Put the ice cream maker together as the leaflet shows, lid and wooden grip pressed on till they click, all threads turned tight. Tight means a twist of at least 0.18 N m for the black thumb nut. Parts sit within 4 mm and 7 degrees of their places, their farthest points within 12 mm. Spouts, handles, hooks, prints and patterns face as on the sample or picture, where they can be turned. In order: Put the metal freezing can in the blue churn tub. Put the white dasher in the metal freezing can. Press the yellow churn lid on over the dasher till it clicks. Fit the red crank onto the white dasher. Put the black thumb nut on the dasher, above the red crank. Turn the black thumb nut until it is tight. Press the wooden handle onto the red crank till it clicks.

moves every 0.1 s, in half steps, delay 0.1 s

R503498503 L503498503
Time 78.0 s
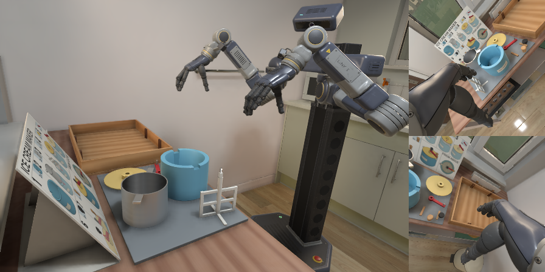C518 R489532510500600500404500474096t515488623i521606624m504606625r487607622l472604602e568534526 L548536437500600500597500526096t515512623i521394624m504394625r487393622l472396602e630531418

R503496503 L503494503
R501486501e499488501 L501486501e500488500
R500474503e499474501 L500474503e500476500
R501464504e500464500 L501464504e500466500
R501456504e497458500 L501454504e497458500
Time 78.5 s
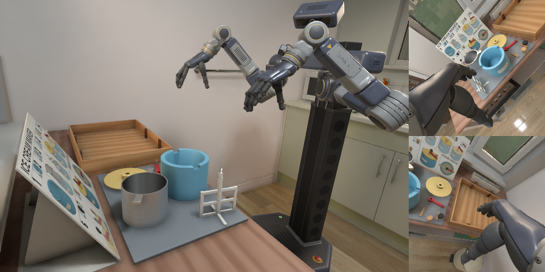C518 R489528510500600500404500474096t515488623i521606624m504606625r487607622l472604602e567531526 L548532437500600500597500526096t515512623i521394624m504394625r487393622l472396602e630528418

R503448503e496452501 L503446503e496454499
R503446503e496450501 L503446503e496452499
R503456503e499456501 L501456501e497460500
R501458504e499458501 L500458503e497460500
R500456503e500456500 L501456504e500458500
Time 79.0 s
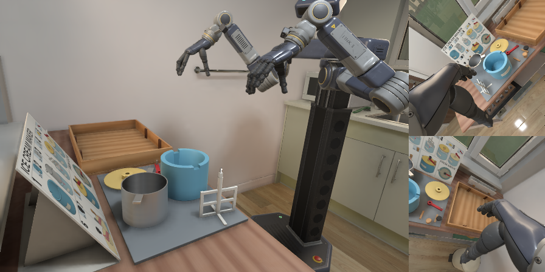C518 R489515510500600500404500474096t515488623i521606624m504606625r487607622l472604602e567519526 L548519437500600500597500526096t515512623i521394624m504394625r487393622l472396602e630516418

R501456504e499456501 L501456504e500458500
R503458503e500458500 L503456503e500460500
R503458503e500458500 L503458503e500460500
R503458503e499460501 L503458503e500460500
R503456503e499458501 L501456501e500458500
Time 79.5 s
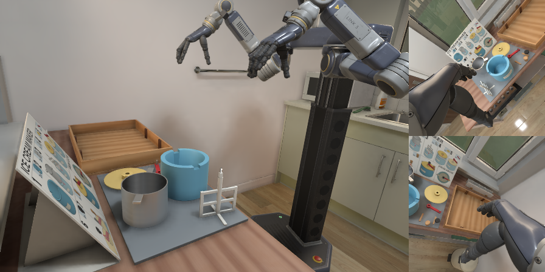C518 R489503510500600500404500474096t515488623i521606624m504606625r487607622l472604602e567507526 L548508437500600500597500526096t515512623i521394624m504394625r487393622l472396602e630504418

R501454504e499454501 L500454503e497456500
R501454504e500454500 L501454504e497458500
R501456504e499456501 L501454504e500458500
R501460501e500460500 L503460503e501460501
R501468501e503466500 L503470503e504466501
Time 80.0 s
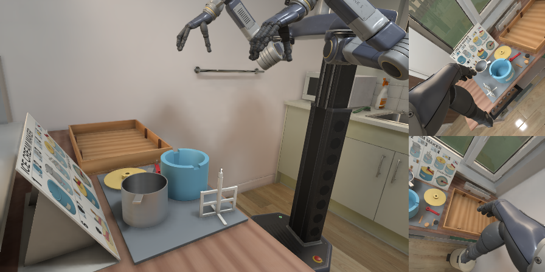C518 R489491510500600500404500474096t515488623i521606624m504606625r487607622l472604602e567495526 L547495437500600500597500526096t515512623i521394624m504394625r487393622l472396602e630492418

R503482503 L503480503
hold
hold
hold
R501496504
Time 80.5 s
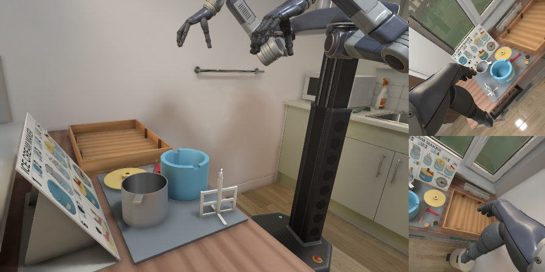C518 R489488510500600500404500473096t515488623i521606624m504606625r487607622l472604602e568491526 L548492437500600500597500526096t515512623i521394624m504394625r487393622l472396602e630487418

hold
B501500501
B505502503
B513504507
B522507512
B530510517
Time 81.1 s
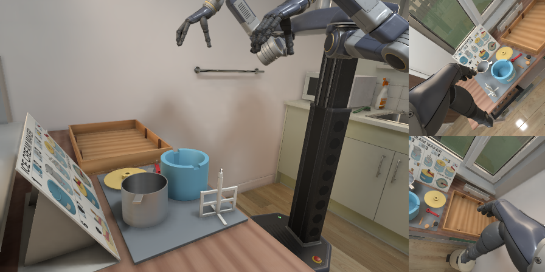C518 R488488508500600500404500473096t515488623i521606624m504606625r487607622l472604602e566491524 L548492435500600500596500527096t515512623i521394624m504394625r487393622l472396602e629487417

B537512521
B543514524
B548516527
B551518529
B552518530
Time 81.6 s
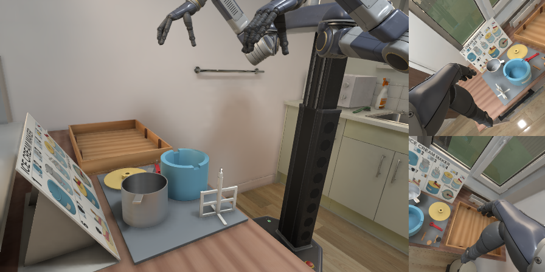C518 R473488483500600500406500465096t515488623i521606624m504606625r487607622l472604602e550491507 L538492416500600500594500535096t515512623i521394624m504394625r487393622l472396602e622488405

B553518531
B553518531
B552517529
B548516527
B544515525
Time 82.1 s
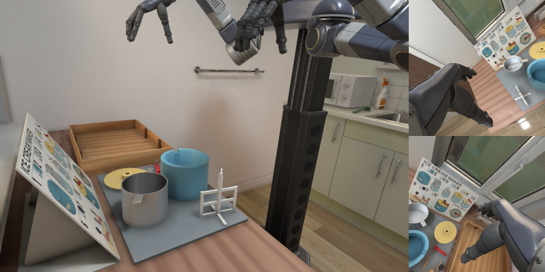C518 R457488447500600500411500454096t515488623i521606624m504606625r487607622l472604602e530491480 L529492388500600500589500545096t515512623i521394624m504394625r487393622l472396602e614487387

B539513522
B532510519
B525508515
B517506510
B508503504
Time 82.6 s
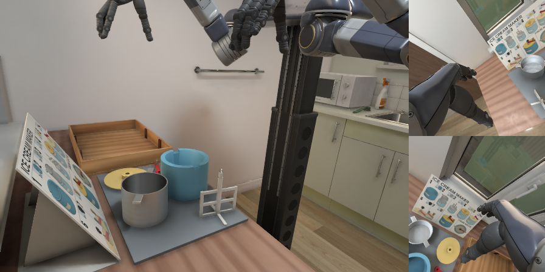C518 R448488422500600500415500447096t515488623i521606624m504606625r487607622l472604602e519491460 L525493368500600501585499552096t515512623i521394624m504394625r487393622l472396602e610487374

hold
hold
hold
hold
hold
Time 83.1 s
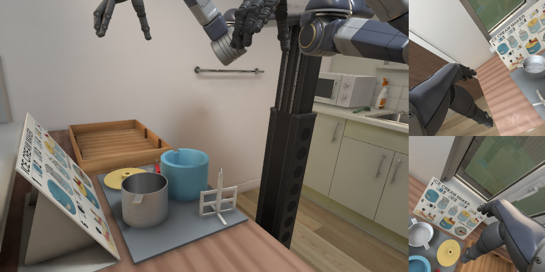C518 R448488420500600500415500447096t515488623i521606624m504606625r487607622l472604602e518491458 L526492368500600500585500553096t515512623i521394624m504394625r487393622l472396602e610487373

E497502
L502498504 E479512
E450528
E422543
E410550
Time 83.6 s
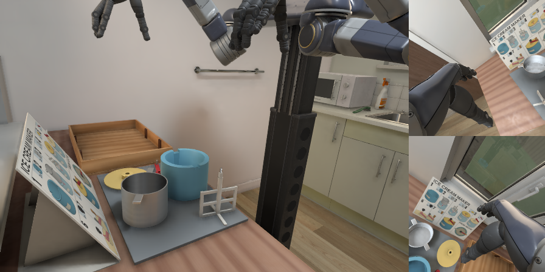C518 R448488419500600500415500447096t515488623i521606624m504606625r487607622l472604602e518491458 L525492367500600501585500553096t515512623i521394624m504394625r487393622l472396602e610487373

E419545
E447530
hold
hold
hold
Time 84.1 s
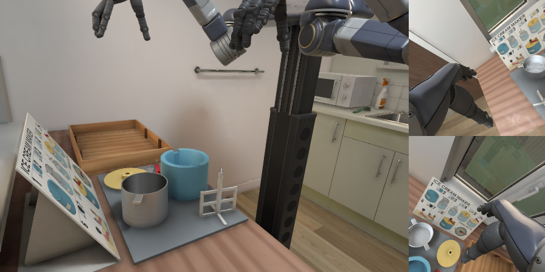C518 R448488419500600500415500447096t515488623i521606624m504606625r487607622l472604602e518491458 L525492367500600500585500553096t515512623i521394624m504394625r487393622l472396602e610487373

hold
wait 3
Li499500500m500507500r500502500
Li497500500m500533494r500520501l501508504
Li495500500m501556473r501552487l503537506
Li495500500m502551457r502563457l507561486
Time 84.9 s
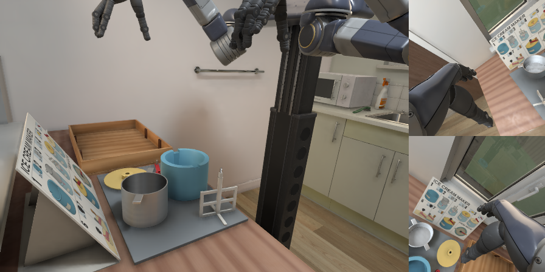C518 R448488420500600500415500447096t515488623i521606624m504606625r487607622l472604602e518491458 L525492367500600500585500553096t515512623i520394624m504405625r488399622l472397603e610487373

Lm502528460r502543447l506555457
Lm501508478r502515460l505527453
Lm500503491r501501486
Lm500501494r500500498l500499493
Lm500500496r500500498l500500498
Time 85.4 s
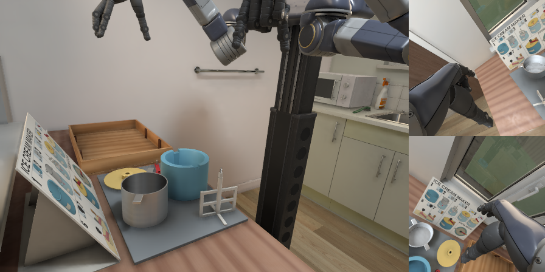C518 R448488420500600500415500447096t515488623i521606624m504606625r487607622l472604602e518491458 L525492367500600500585500553072t515512623i515395624m506456578r490460569l479461562e610487373

Ll500500498
Ll500500498
Ri501500500m501500500r500484501l500495502 Lr500500498
Ri502500500r500456492l502471507
Rm502500500r502438465l506442491
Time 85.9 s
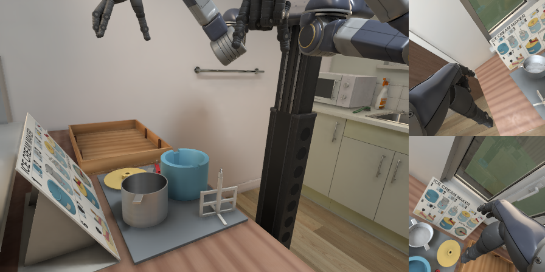C518 R448488420500600500415500447096t515488623i522605624m504606625r487597623l472601604e518491458 L525492367500600500585500553072t515512623i515395624m506456574r490460566l479461560e610487373

Ri502500500r503452448l507441463
Rr502478457l505466455
Rl501493468
Rr500500495l500501489
Rr500500498
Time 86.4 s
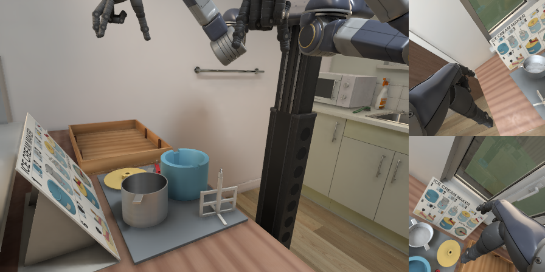C518 R448488420500600500415500447096t515488623i524605624m506606625r490540570l478539564e518491458 L525492367500600500585500553072t515512623i515395624m506456574r490460566l479461560e610487373

Rr500500498l501500498
Rr500500498l500501497
R499500502500498503500r500500498l500500498
R494500501502496507500l500500498e488512503
R490502497503494512500
R485506494505492516500e481530509
R485510489509490521500e476540512
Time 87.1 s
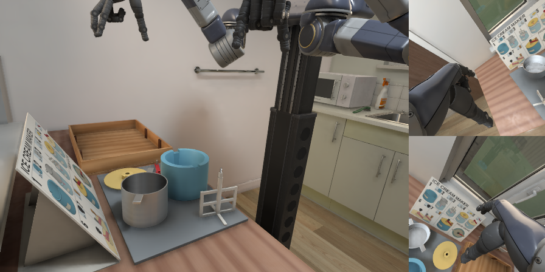C518 R446488419495600502417497444096t515488623i524605624m506606625r490540567l479539560e517493459 L525492367500600500585500553072t515512623i515395624m506456574r490460566l479461560e610487373

R485514484511486525500e471546516
R485522479514482528500e470550520
R489534475517478527500e468556526
R494548471520472527500e468560531
R502562467523468526500e465564539
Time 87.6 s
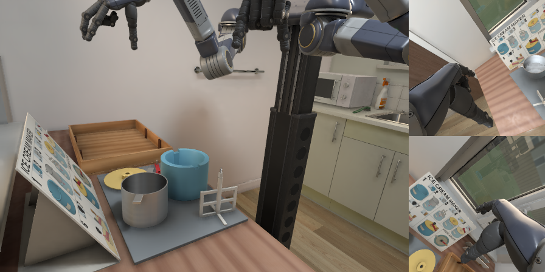C518 R441494413471595511428486432096t515488623i524605624m506606625r490540567l479539560e509505463 L525492367500600500585500553072t515512623i515395624m506456574r490460566l479461560e610487373

R516570455520462524500e465560541
R534568433512452521500e468552541
R556560417502444514500e471540536
R569560419496444505500e469532536
R555566451494456498500e459532547
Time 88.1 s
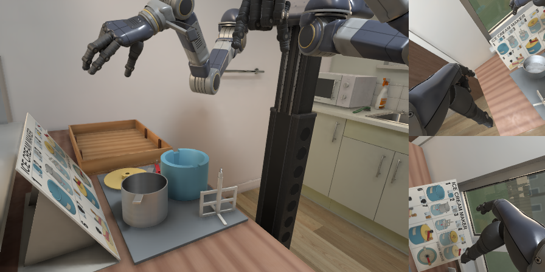C518 R447511397447584507464486408096t515488623i524605624m506606625r490540567l479539560e500520474 L525492367500600500585500553072t515512623i515395624m506456574r490460566l479461560e610487373

R528574493493476492500e452536559
R510580524495488486500e451536568
R510586537497492483500e457532570
R521588540500492480500e465530568
R532588541504494478500e471526563
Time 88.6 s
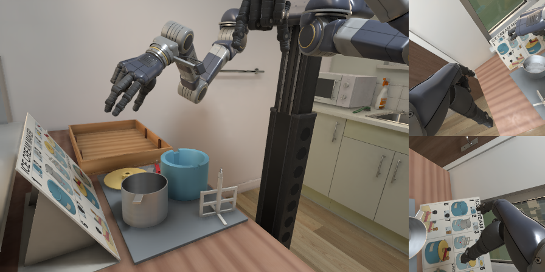C518 R455533394453588493485484402096t515488623i524605624m506606625r490540567l479539560e489530490 L525492367500600500585500553072t515512623i515395624m506456574r490460566l479461560e610487373

R539586541504494478500e478522558
R542578538504496478500e486518554
R540568537504496478500e490516545
R538556533503496480500e493514537
R533544529503498482500e496510529
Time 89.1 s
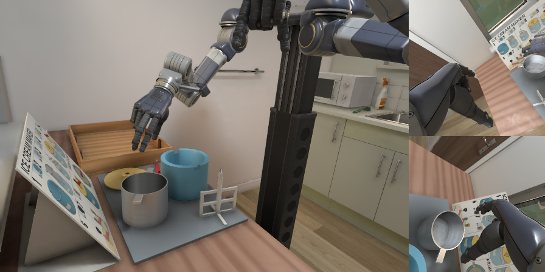C518 R466556404472596494488490401096t515488623i524605624m506606625r490540567l479539560e484536506 L525492367500600500585500553072t515512623i515395624m506456574r490460566l479461560e610487373

R526530522502498487500e499506519
R517518515501498491500e499502512
R509508509
hold
hold
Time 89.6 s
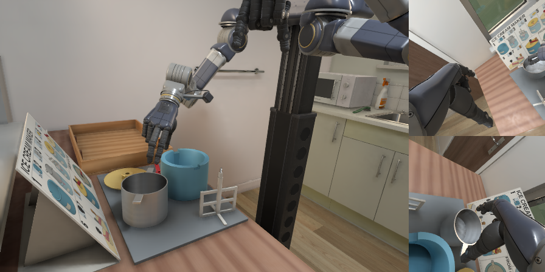C518 R473563408482598495489493401096t515488623i524605624m506606625r490540567l479539560e484538511 L525492367500600500585500553072t515512623i515395624m506456574r490460566l479461560e610487373

hold
hold
hold
R501496506
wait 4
R497502508501498498500t500508501i500489501m500492500 L484520505500504500500t500492502i500514502
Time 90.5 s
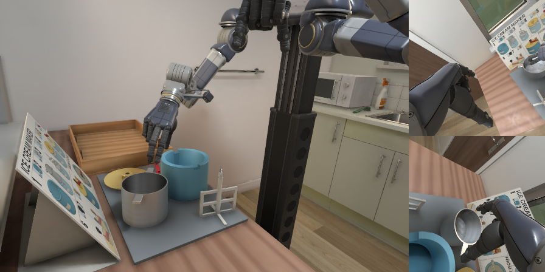C518 R473563409482598495489493401096t515488623i524605624m506606625r490540567l479539560e484538511 L525492367500600500585500553072t515512623i515395624m506456574r490460566l479461560e610487373

R491508513502496494500t500512501i500485501m500488500 L466542510502508501500t500488502i500517502
R484512515503496492500t500512501i500487500m500488500 L449560512504512501500t500489501i500515501
R481514516503494492500t500512500i500489500m500488500 L439572512504514501500t500489500i500511500
R478516516501492491500t500513500i500488500m500488500 L436578513503516502500t500491500i500511500e470548500
R477518521503492490500t500513500i500489500m500488500 L438578514505516504500t500490500i500511500e466544502
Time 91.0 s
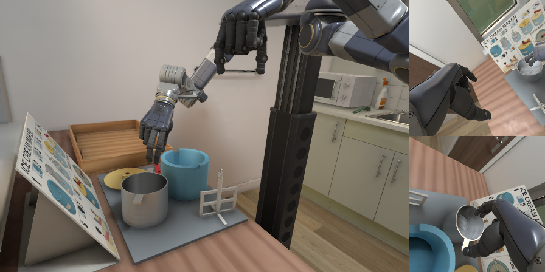C518 R470566411487599497492496400074t515502624i524589625m506592625r490540567l479539560e483538513 L515505368500600503589498546050t515499625i515413626m506456574r490460566l479461560e604495372

R479520522503492490500t500505500i500495500m500494500 L439576512505514504500t500490500i500511500e465544504
R481518519504490491500t500504500i500498500m500495500 L439578512503514502500t500491500i500505500e464544506
R484518515504492491500t500498500m500499500 L438578514503516502500t500491500i500504500e461540506
R485518514503494492500t500508499i499495499m500496499r500501498l500500499 L436578513503516502500t500496500e460538508
R490516510502496494500t500502500i500499500m500498500r500501499l501500500 L436576513503514502500t500492499i501513498m500500499r500499499l500499499e456536510
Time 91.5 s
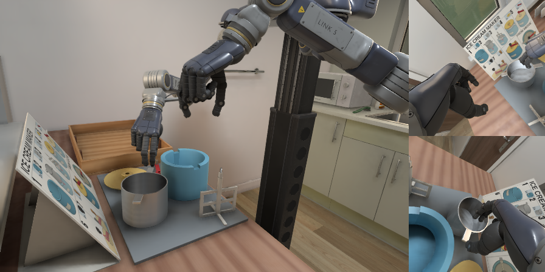C518 R465571415497600499500499400052t515513624i524579625m506581625r490540567l479539560e481538515 L497527371499600508595498532029t515485625i515426626m506456574r490460566l479461560e594507373

R494512508501496496500t500509499i500496499m500495499 L438576514503514502500t500498500i500501500m501500500r500499500l500499500e455532511
Rt500499500i500502500m500500501r500500501l500500501 L439578512505516504500t500492499i500507499m500500499e452530512
L437578511505516504500t500499500i499495501m500500501r500500501e451528513
Ri500503501 L437578511503514502500e445526514
L439578512503514502500e444522516
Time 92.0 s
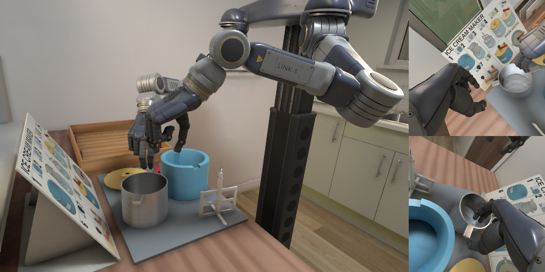C518 R463574417500600500503500400046t515517624i523577625m506578626r490540566l479539560e481538516 L480548374499599513598499518017t515477624i515433625m506456574r490459566l478460560e582515376

L445580512505514504500i500498500
L450578508505514504500
L465568507503512502500
L481552506502508501500
L492528504
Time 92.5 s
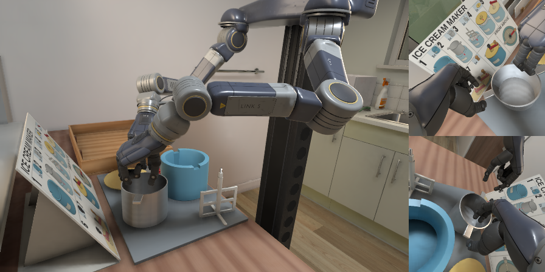C518 R463574417500600500503500400048t515515624i524579626m506579626r490540566l478539560e481538516 L466570376500599517600499504021t515478624i515428626m506456575r490460566l478460560e568522381

hold
L503498502
hold
hold
hold
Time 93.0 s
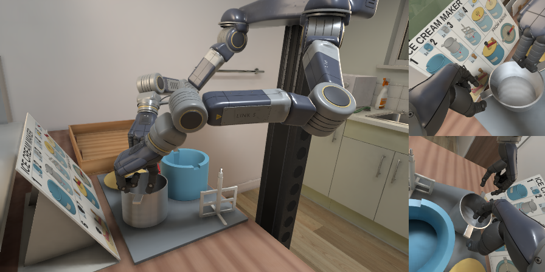C518 R463574417500600500503500400048t515515624i524579626m506579626r490540566l478539560e481538516 L465574377500599517600500503021t515478624i515428626m506456575r490460566l478460560e567523383

L500496503
L501496506
hold
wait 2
R502510501 L503506500
R502520501 L501516498502502501500
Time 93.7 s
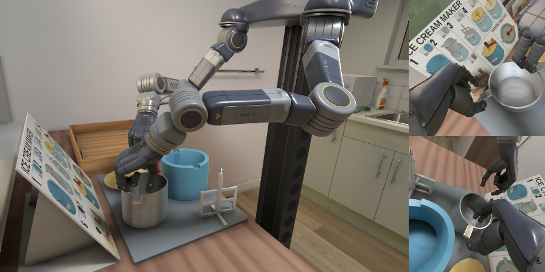C518 R463574417500600500503500400048t515515624i524579626m506579626r490540566l478539560e481538516 L465574377500599517600500503021t515478624i515428626m506456575r490460566l478460560e567523383

R503524502 L501522498
R502522501 L502522501
R500520503 L503520502
R500516503t500504501i500495500m500495500 L502516504t500496500i500505500
Rt500512501i500487500m500487500 L500508503t500488500i500513500e496496499
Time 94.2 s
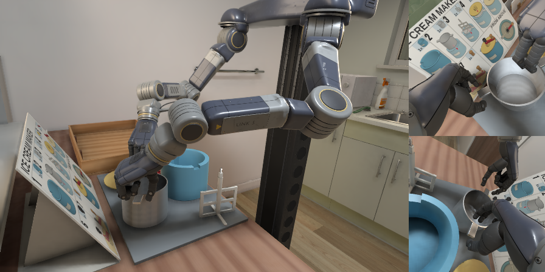C518 R463580417500600500503500400048t515515624i524579626m506579626r490540566l478539560e483539516 L465579376500598518600500502021t515478624i515428626m506456575r490460566l478460560e566525384

R500504503t500512500m500487499 L500502503t500488500
R500502503t500503499i500498499m500498499 L502500501t500498500i500504499
R502502504t501507498i499497499m500497498r500500498l501500499 L502502501t500494498i501507497m500500498r500500498l501500499
R502502504t502516496i499494498m500493497r500500497l501500497 Lt501486495i502515494m500500497r500500497l501500497
Rt502520495i499490498m500490497 Lt502480493i503519493
